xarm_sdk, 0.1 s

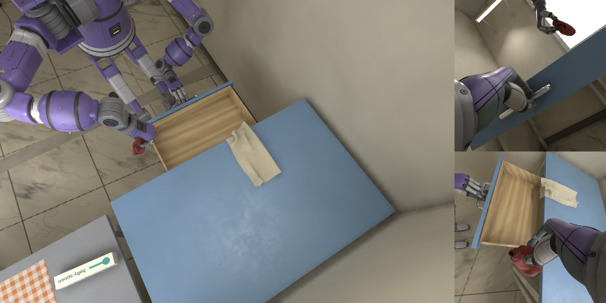R 464 -214 910, -23 -32 -92, 57 72 -39, 9, tips 14 32 126, 21 55 126, 4 56 126, -13 48 122. L 334 51 703, 77 -18 -62, -60 14 -79, 0, tips 15 -41 124, 21 -54 125, 5 -50 124, -13 -53 122. Base. Camera 966 -260 1785, -26 26 -93, 69 72 1
right.set_servo_cartesian([464.2, -214.4, 910.2, -156.9, 0.5, 142.2])
right.set_gripper_position(76)
right.move_thumb(14.4, 31.8, 125.5)
right.move_index(21.2, 55.3, 125.8)
right.move_middle(4.2, 55.5, 126.4)
right.move_ring(-12.6, 47.9, 121.7)
left.set_servo_cartesian([334.2, 51.3, 702.6, -128.2, 0.1, -103.3])
left.set_gripper_position(0)
left.move_thumb(15.2, -40.9, 124.2)
left.move_index(20.8, -53.5, 125.5)
left.move_middle(5.1, -50.3, 124.0)
left.move_ring(-12.6, -53.2, 122.4)
base.move(0.0, 0.0, 0.0)

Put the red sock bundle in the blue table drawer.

right.set_servo_cartesian([460.4, -168.1, 878.8, -151.9, 0.5, 149.3])
right.set_gripper_position(0)
right.move_thumb(15.0, 37.2, 124.4)
right.move_index(20.9, 52.4, 124.9)
right.move_middle(4.3, 53.4, 125.6)
right.move_ring(-12.6, 48.3, 121.6)
left.set_servo_cartesian([328.7, 51.1, 704.7, -128.4, 0.1, -103.3])
left.move_thumb(15.2, -39.9, 123.2)
left.move_index(19.8, -54.5, 124.5)
left.move_middle(5.1, -52.3, 123.0)
left.move_ring(-12.6, -55.2, 121.4)
base.move(0.2, -0.2, 0.0)
